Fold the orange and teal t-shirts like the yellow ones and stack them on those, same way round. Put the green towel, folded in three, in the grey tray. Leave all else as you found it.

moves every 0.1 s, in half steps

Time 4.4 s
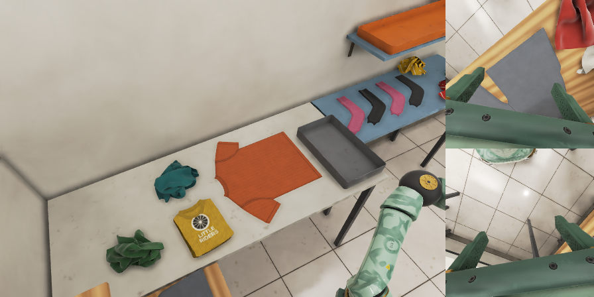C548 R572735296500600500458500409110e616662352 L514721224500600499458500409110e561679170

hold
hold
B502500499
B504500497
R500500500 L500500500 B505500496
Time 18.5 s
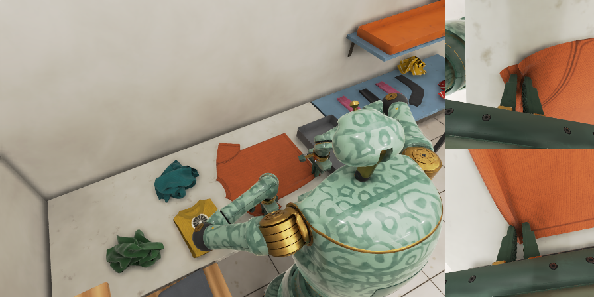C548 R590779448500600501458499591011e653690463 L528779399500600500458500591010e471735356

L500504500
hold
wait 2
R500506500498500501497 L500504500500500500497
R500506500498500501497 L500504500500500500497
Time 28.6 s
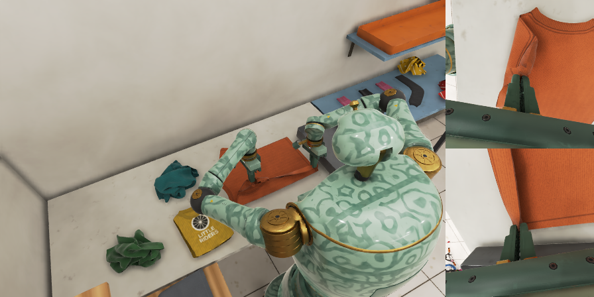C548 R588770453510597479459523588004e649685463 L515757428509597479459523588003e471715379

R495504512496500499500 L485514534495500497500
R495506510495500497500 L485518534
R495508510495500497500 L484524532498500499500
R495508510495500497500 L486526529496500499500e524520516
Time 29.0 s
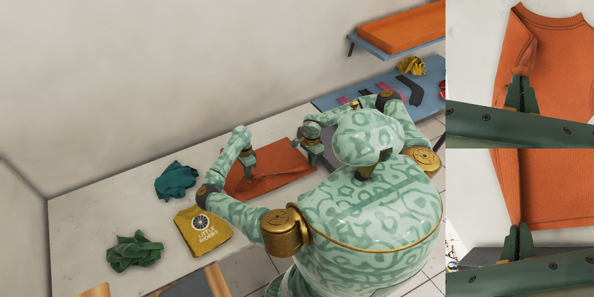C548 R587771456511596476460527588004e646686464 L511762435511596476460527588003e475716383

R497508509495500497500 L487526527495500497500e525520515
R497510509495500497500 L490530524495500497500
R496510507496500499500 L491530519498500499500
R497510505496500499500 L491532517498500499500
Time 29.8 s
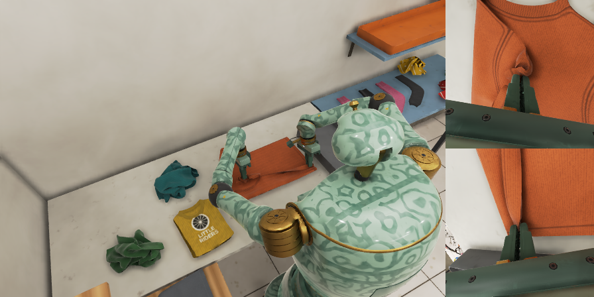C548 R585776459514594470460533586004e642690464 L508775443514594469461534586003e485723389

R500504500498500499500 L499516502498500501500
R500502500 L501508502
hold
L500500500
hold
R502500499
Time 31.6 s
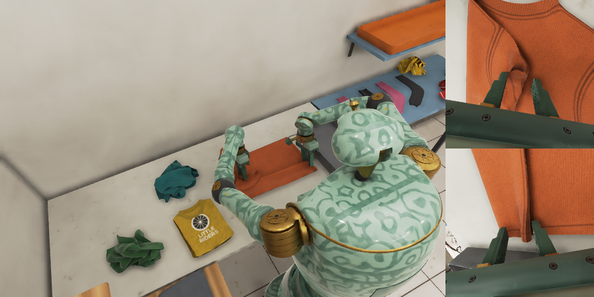C548 R584775461514594469461534585040e640690464 L506775446514594468461535585040e488722392

hold
hold
hold
R500498500502500501500 L499500502502500501500
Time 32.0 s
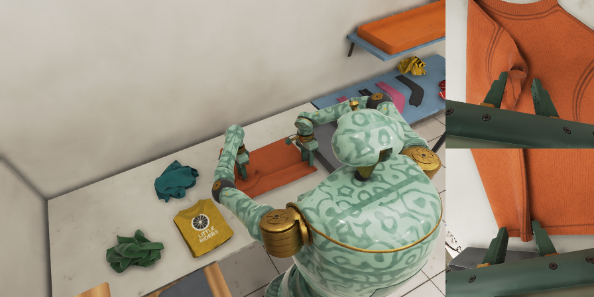C548 R584775461514594469461534585040e639690464 L506775446514594468461534585040e488721392

R499498502505500503500 L497500505504500501500
R496496507509500503500 L497500509509500503500
R494494514514500504500 L494498514514500506500
R492492521517500508500 L490498522519500507500
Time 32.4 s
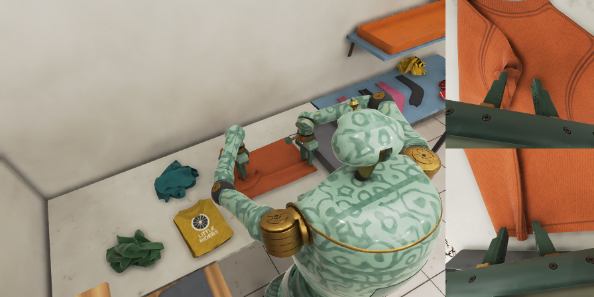C548 R583774464511597477460526588040e640689464 L505775449511597476460526588040e488722391

R487490527519500509500 L488500524521498508500e501516489
R485490534519500509500 L487500527521500508500e503516491
R482488539519500509497 L488498529519500509497e500510494
R480486546515500508497 L486494529515500508500e501502502
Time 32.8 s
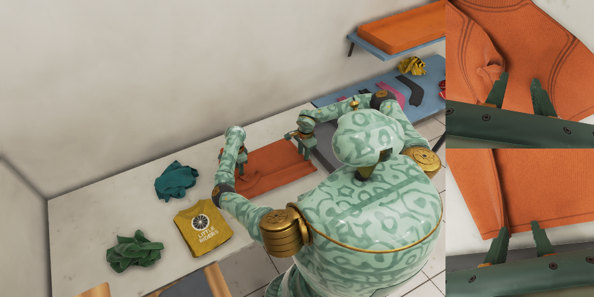C548 R579772472505599490458511590037e642687464 L502775455505599490458511590037e488725389

R475486549512500505500 L486488529512500505500
R470482559509500503500 L484478532509500503500
R467480566509500503497 L482472532509500503496
R467480566507500504500 L482468530507500504500
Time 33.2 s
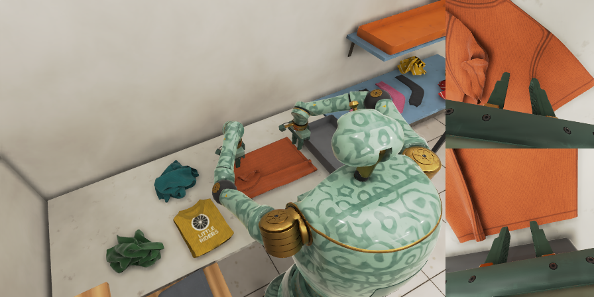C548 R573768485502600497458504591034e636686464 L498770462502600497458503591033e489722392

R471482559507500504500 L485470525507500502500
R478486544 L489476518505500503500
R485492527504500501500 L493486511
R493496512 L497492505502500501500
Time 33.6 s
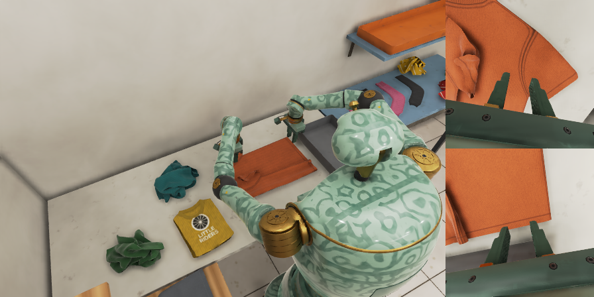C548 R568766493501600500458501591034e630686464 L496766466500600500458500591033e489719394

hold
hold
hold
hold
L499498498
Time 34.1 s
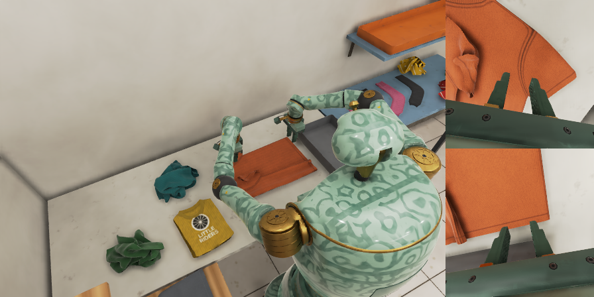C548 R568766494501600500458500591034e630686464 L496766466500600501458500591033e489719394

R501498498e503498503 Le496506501
R501496498e506500505 Le493512504
Re506504507 L502498499e491516505
Re509506508 L502496499e487518506
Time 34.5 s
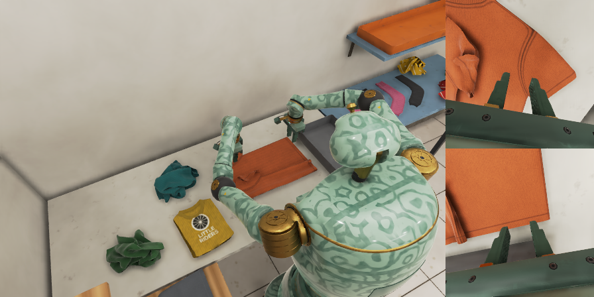C548 R568766493500600500458500591034e631686465 L496766466500600501458499591033e488721394

Re509510510 Le483520507
Re510512512 Le481522508
R498496501e510514512 Le480524510
Re510514512 Le478522511
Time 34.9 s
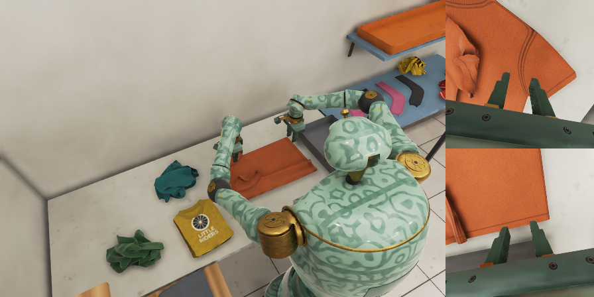C548 R568765494500600500458500591034e632689467 L496766466500600501458499591033e484726396

Re512514511 Le476522511
Re512516511 L499496498e475520514
Re512518511 Le475516514
R499498498e510518512 Le475514514
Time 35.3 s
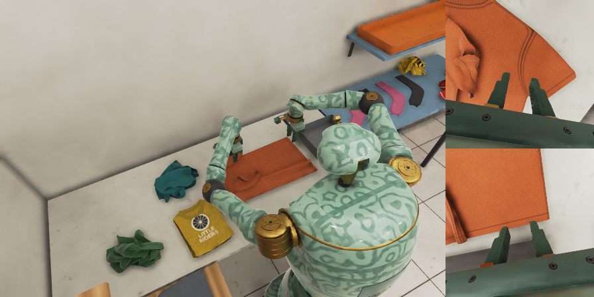C548 R568765494500600500458500591034e635693469 L496765466500600501458499591033e478731398

Re510518512 Le475514514
Re510518512 L499500498e475512514
Re509518510 Le477510513
Re507516508 Le481508512
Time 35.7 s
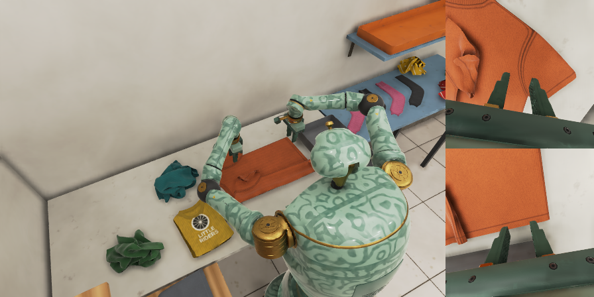C548 R568765494500600501458500591034e636697472 L496766466500600501458499591033e473734401

R501500498e506514507 L501500498e484506511
Re504512507 Le486504508
Re504510505 Le490504507
R500500500e501508504 L500500500e493504506
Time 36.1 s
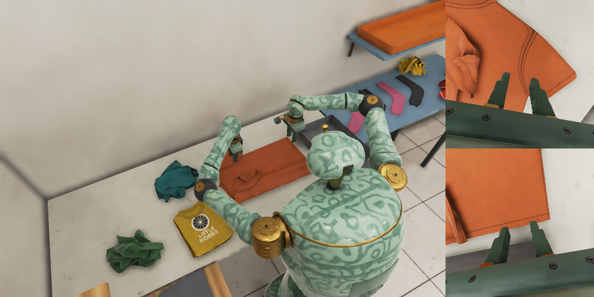C548 R568765493501600500458500591034e637699473 L496766466500600501458499591033e470735402

R500502500 Le497502505
hold
R499500498
hold
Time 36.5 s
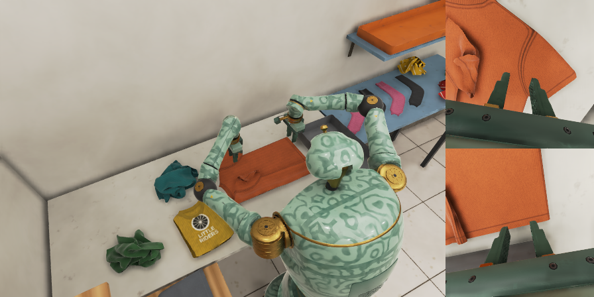C548 R568766493501600500458500591034e637700473 L496766466500600501458499591033e469735403

hold
hold
R499500502 L497500505
R497500505 L492500515
R495502510 L485502527e511488516
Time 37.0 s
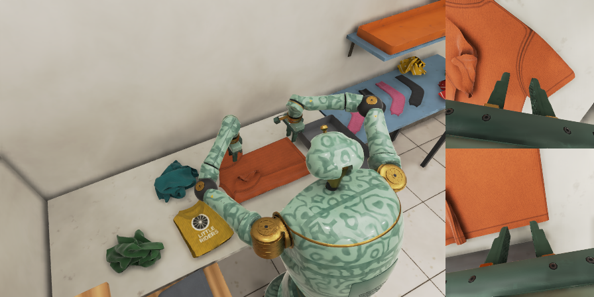C548 R568766494501600500458500591034e637700474 L495766467500600501458500591033e470735404

R492504515 L480502539
R491506519 L478504544
R493508519 L478508544
R494510514 L479510542
